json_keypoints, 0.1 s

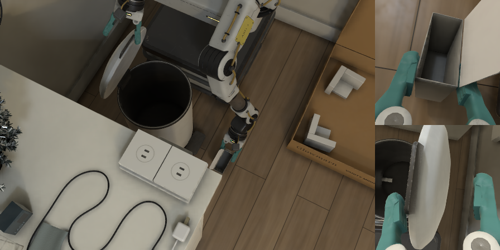R 393 -85 607, 56 -10 -82, 33 -88 33, 72. L 415 282 95, 64 -2 -77, -4 -100 0, 38. Camera 849 380 1546, -30 -18 -93, -46 89 -2
{"right": {"points": [325.4, -73.6, 705.9, 377.9, -44.5, 592.2, 408.3, -125.8, 622.7]}, "left": {"points": [338.3, 284.1, 186.5, 414.4, 252.9, 94.6, 416.5, 310.3, 94.7]}}

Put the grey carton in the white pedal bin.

{"right": {"points": [325.4, -73.4, 705.9, 377.9, -44.3, 592.3, 408.2, -125.7, 622.8]}, "left": {"points": [338.4, 284.0, 202.6, 414.7, 257.5, 110.6, 416.4, 305.8, 110.8]}}
